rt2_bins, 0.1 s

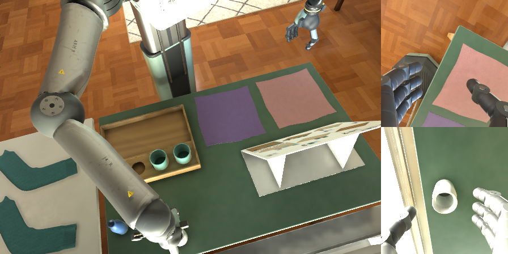R 590 -422 126, -1 -1 -100, -94 34 1, 86, tips 0 -53 145, 23 51 147, 0 51 147, -23 51 147. L 272 452 155, 1 0 -100, 100 0 1, 68, tips 0 44 145, 23 -42 146, 0 -42 146, -23 -42 146. Base. Camera 733 -363 933, -45 22 -87, 57 82 -9

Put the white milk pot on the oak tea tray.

0 128 128 123 128 128 128 84 128 129 128 128 127 128 128 126 128 128 127 128 128 128 128 128 128 128 118 128 128 128 128 128 128 128 128 128 128 128 128 128 128 128
